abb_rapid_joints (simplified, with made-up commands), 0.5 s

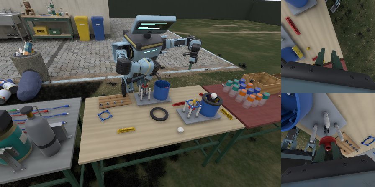R joints 118 35 -106 131 -75 87 -121, 277 -159 187, -29 -18 -94, 55 -84 -1, 23. L joints 125 66 -96 120 -81 93 -96, 408 313 271, 0 0 -100, -51 86 0, 23. Torso joints 461. Base. Camera 1024 -860 833, -61 53 -59, 63 78 4
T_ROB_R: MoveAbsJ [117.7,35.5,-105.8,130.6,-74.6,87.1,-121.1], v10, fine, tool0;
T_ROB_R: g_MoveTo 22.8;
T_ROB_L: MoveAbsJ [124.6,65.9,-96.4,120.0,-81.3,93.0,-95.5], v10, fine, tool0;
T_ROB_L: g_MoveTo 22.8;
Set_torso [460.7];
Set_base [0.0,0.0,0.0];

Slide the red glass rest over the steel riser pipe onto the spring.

T_ROB_R: MoveAbsJ [112.3,33.8,-111.0,128.3,-82.7,83.0,-121.2], v150, fine, tool0;
T_ROB_R: g_MoveTo 16.9;
